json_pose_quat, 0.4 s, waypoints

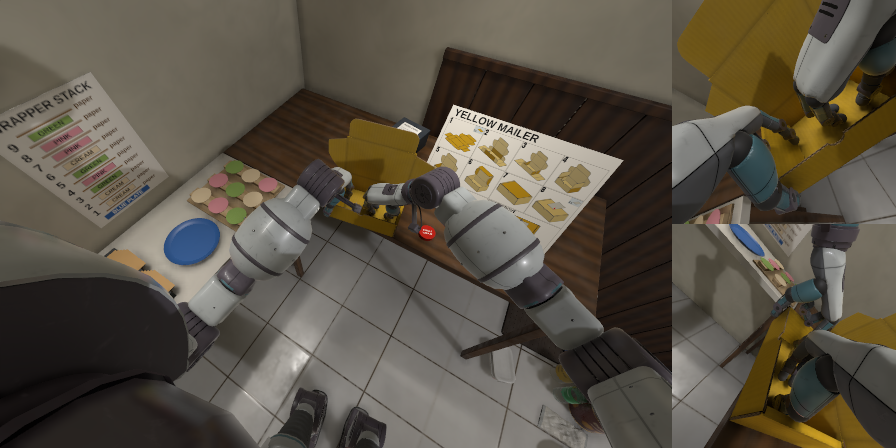R 628 57 826, 24 -2 -97, 18 98 2, 24, tips 22 36 153, 30 82 155, 6 81 154. L 608 207 844, 4 18 -98, -100 4 -4, 43, tips 19 -9 153, 56 -95 157, 8 -49 78. Base. Camera 109 24 1522, 51 18 -84, 34 -94 0
{"right": {"position": [0.628, 0.057, 0.826], "rotation": [0.122, 0.089, 0.989, -0.002], "gripper": 0.024, "thumb": [0.022, 0.036, 0.153], "index": [0.030, 0.082, 0.155], "middle": [0.006, 0.081, 0.154]}, "left": {"position": [0.608, 0.207, 0.844], "rotation": [0.077, -0.692, 0.716, 0.049], "gripper": 0.043, "thumb": [0.019, -0.009, 0.153], "index": [0.056, -0.095, 0.157], "middle": [0.008, -0.049, 0.078]}, "base": [0.000, 0.000, 0.000]}

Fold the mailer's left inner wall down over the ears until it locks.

{"right": {"position": [0.628, 0.054, 0.818], "rotation": [0.120, 0.085, 0.989, -0.003], "gripper": 0.030, "thumb": [0.022, 0.032, 0.154], "index": [0.032, 0.083, 0.155]}, "left": {"position": [0.608, 0.202, 0.824], "rotation": [0.071, -0.692, 0.716, 0.060], "gripper": 0.044, "thumb": [0.019, -0.010, 0.153], "index": [0.056, -0.096, 0.157], "middle": [0.007, -0.053, 0.085]}}
